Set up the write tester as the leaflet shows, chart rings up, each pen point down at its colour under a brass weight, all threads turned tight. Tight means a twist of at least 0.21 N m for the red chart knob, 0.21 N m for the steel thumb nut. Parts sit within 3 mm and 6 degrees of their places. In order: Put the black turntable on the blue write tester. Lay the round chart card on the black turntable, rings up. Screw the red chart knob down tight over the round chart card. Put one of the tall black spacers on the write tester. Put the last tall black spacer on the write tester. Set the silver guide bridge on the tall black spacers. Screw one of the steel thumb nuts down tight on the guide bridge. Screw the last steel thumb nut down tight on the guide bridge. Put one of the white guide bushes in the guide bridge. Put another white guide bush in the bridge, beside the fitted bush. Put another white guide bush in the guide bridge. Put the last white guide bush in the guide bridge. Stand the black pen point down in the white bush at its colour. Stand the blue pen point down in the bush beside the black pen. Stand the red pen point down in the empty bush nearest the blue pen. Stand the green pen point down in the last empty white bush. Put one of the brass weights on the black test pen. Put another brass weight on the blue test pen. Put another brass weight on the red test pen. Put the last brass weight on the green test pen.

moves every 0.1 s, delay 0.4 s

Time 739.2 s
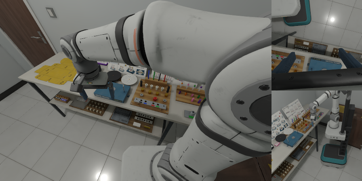C547 R455596326500600499400500500110e528517271

hold
B500500502
B500500508
B500500518
B500500531
R499500499 B500500543
B501500554
B501500565
B501500576
R500500499 B501500586
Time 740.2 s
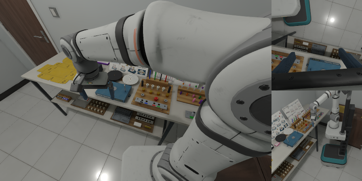C547 R455596326500600499400500500110e528517271

B501501594
B501501602
R499500500 B501501610
R500499499500499500500 B501501616
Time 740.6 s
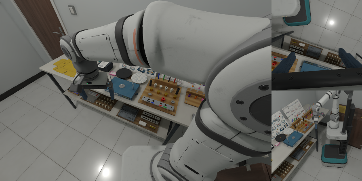C547 R455596326500600499400500500110e528517271

B502502618
B500501618
B499500618
B501503619
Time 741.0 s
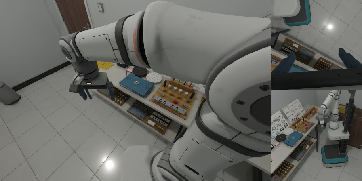C547 R455596326500600499400500500110e527518272

B502503617
B497498608
B498500604
B501504598
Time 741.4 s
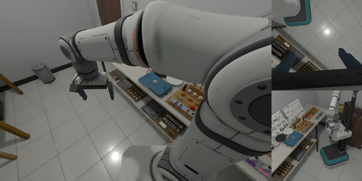C547 R455595326500600499400500499110e526518273

B499500590
B498498585
B500502577
R495504505 B500501569
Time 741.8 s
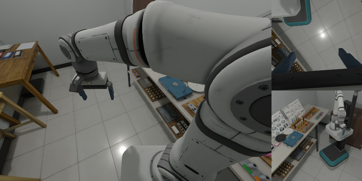C547 R455595326500600499400500499110e527518272

B499498558
B500500551
R498501502500501500500 B500500542
B499499530
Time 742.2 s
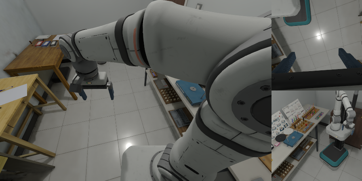C547 R455596325501600499400501499110e529517270

R504498498
B503500512
B509500509
B517499507
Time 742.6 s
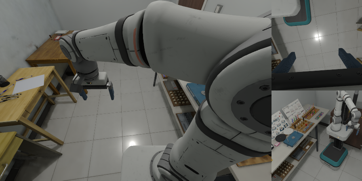C547 R455596326501600499400501500110e529517271

B524499506
B531499506
B537499507
B542500508
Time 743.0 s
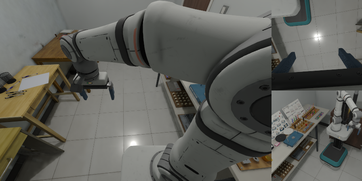C547 R455596326500600499400500500110e528517273

B547500508
B551500508
B554500509
B556501509
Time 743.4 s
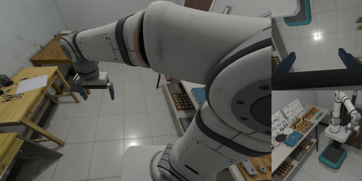C547 R455596326500600499400500500110e528517274

B557501510
B557501508
B555501508
B552501507
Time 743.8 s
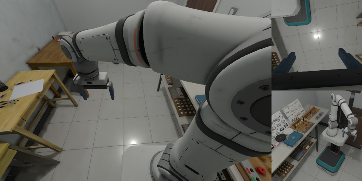C547 R455596326500600499400500500110e528517274

B549502507
B545502505
B540502503
B534502501
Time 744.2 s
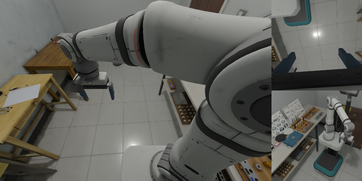C547 R455596326500600499400500500110e528517273

B528502500
R500499498 B521503498
B513503497
hold
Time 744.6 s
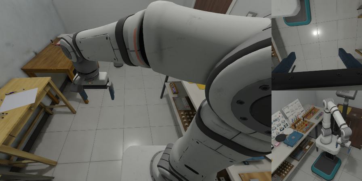C547 R455596326500600499400500500110e528517272

B501503494
B500503488
B500503480
B500503473
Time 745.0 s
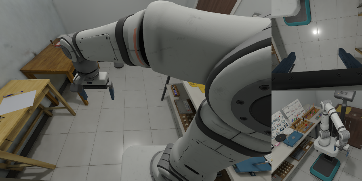C547 R455596326500600499400500500110e528517271

R500500500 B500503465
B500503456
B500503448
B500503441
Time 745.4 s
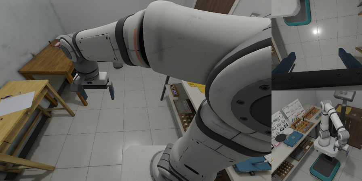C547 R455596326500600499400500500110e528517271

R500500500 B501503433
R501500501 B501503426
B502503419
B502503412
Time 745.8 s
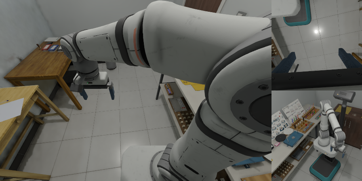C547 R455596326500600499400500500110e529517271

B502503405
R501500501 B501503398
B501503392
R500500499500501500500 B503501389
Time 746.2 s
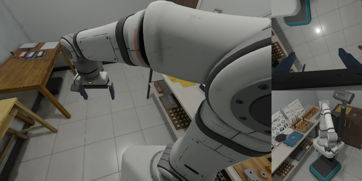C547 R456596326500600499400500500110e529517272

B503502384
B500504381
R496500497 B501502381
B505498384
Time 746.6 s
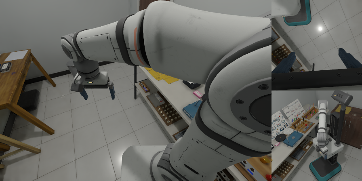C547 R456596327501600499400501500110e530517273

B501502383
B501502382
B505495392
B504498390
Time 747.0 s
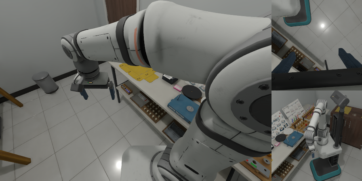C547 R456596327501600499400501501110e529517272

B502502390
B505495397
B505495398
B501499399
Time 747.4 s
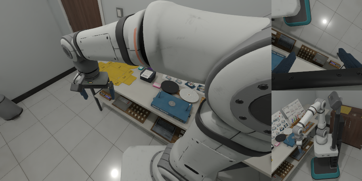C548 R455596326500600498400500501110e526518269

B502495402
B503491408
B501495408
B501494408
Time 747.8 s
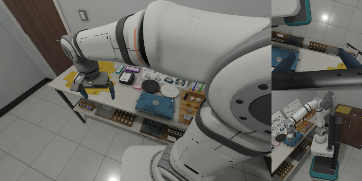C547 R455596326500600499400500501110e527518270

B504490418
B501493424
B499494426
B501490437
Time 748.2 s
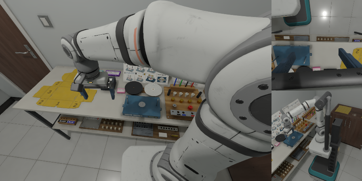C547 R456596327501600499400501501110e531517273

B501490440
R501500500 B500492445
B501490451
R501500500500499500500 B501490458
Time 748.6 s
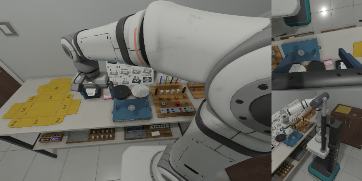C547 R456596327501600499400501501110e530517273

B501490465
B501490472
B501490481
hold
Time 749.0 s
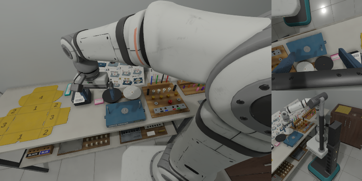C547 R456596326500600499400500500110e529517271

R498500498
hold
hold
hold
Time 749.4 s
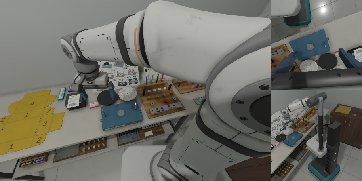C547 R455596326500600499400500500110e528518271

hold
hold
hold
hold
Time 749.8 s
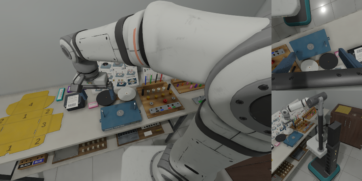C547 R455596326500600499400500500110e528517271

R499503504501491498460 B500500500
R498506508502480497460
R496509512504471495460
R495511516504466494460
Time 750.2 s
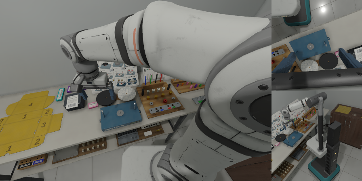C547 R455596326500600499400500500110e528517271

R495512517504463493460
R495511515504462493460
R495510514503462492462
R494511515502463491500
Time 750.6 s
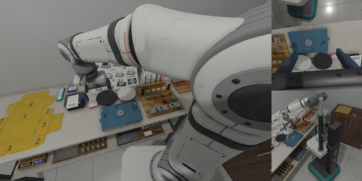C547 R454599331506600504407507463089e524518274

R493511516502463490500
R494511515502463490500
R494510514501463489500
R494510514501463489500
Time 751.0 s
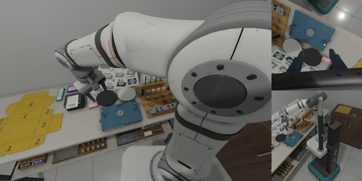C547 R452604337512598513442518421053e518519278

R493511514500463488500
R493510514500463488500
R493510514500464487500
R493510513499464486500
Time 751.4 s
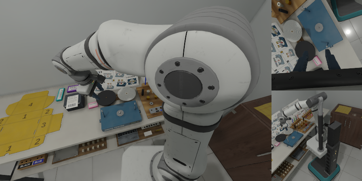C547 R449609343517596523494524403042e513520281

R492510513499464485500
R491510513499465485500
R492510513498465485500
R492509512498465484500
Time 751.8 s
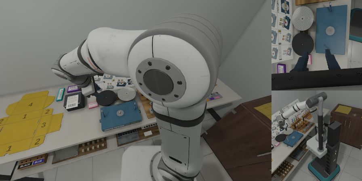C547 R446613349520593532548519414042e507522284

R492510512498465483500
R491510512498466483500
R491510512498466483500
R491510511498466482500
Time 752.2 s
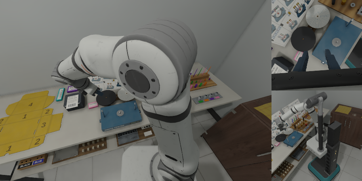C547 R443618354522589540586502449042e502524287

R491510511497466481500
R490510511497467480500
R490510511498467480500
R490510510498467481500
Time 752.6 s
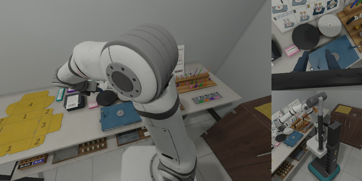C547 R439622359522585548597477497042e497527289

R490510509497468480500
R490511509497468479500
R489512509498468479500
R491516508498470480500
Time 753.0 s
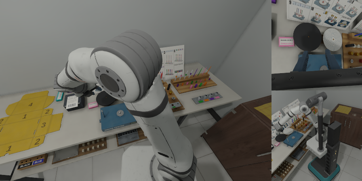C547 R435626364521581555577452542042e492530292

R493530506497478486500
R495546504495487492500
R497557501495494498500
R499559499495498501500
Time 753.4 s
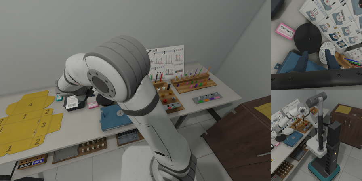C547 R431632368518577561534437570042e487533294

R500548498496500501500
R500533499497501501500
R500516500
hold
